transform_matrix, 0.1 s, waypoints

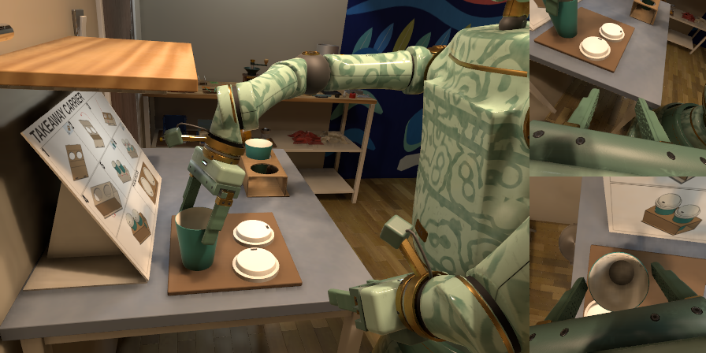R 593 103 95, 28 19 -94, 55 -84 -1, 96. L 342 243 88, 33 -75 -57, -91 -41 1, 55. Base. Camera 482 664 437, 0 -92 -40, -100 -3 8
right matrix: 0.790 0.547 0.276 0.593 0.513 -0.837 0.191 0.103 0.336 -0.009 -0.942 0.095; gripper: 0.096
left matrix: 0.238 -0.914 0.330 0.342 -0.518 -0.406 -0.753 0.243 0.822 0.008 -0.570 0.088; gripper: 0.055
base: 0.000 0.000 0.000

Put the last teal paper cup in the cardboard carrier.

right matrix: 0.789 0.548 0.278 0.593 0.513 -0.837 0.192 0.103 0.338 -0.008 -0.941 0.092
left matrix: 0.238 -0.914 0.330 0.342 -0.522 -0.407 -0.750 0.243 0.819 0.007 -0.573 0.087
base: 0.000 0.001 0.001
